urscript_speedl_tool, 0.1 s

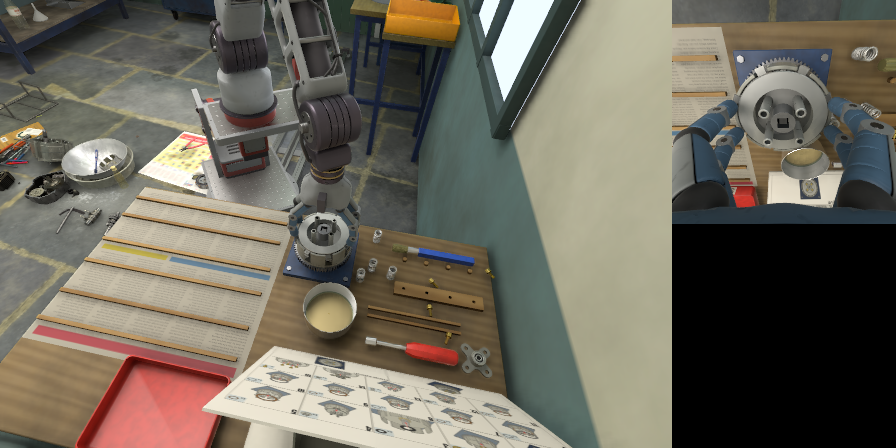R 5 531 423, 0 100 -4, 98 0 -18, 102, tips 18 -60 147, 18 58 147, -18 58 147, -18 -59 147. Camera 626, 4 77 64, 100 -5 0

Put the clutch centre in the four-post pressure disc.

speedl(in_tool([0.000, 0.000, 0.000, 0.00, 0.00, 0.00]), a=5)
rq_move(37)
set_thumb([0.000, -0.024, 0.000])
set_index([0.000, 0.026, -0.002])
set_middle([0.000, 0.026, -0.002])
set_ring([0.000, -0.027, -0.002])
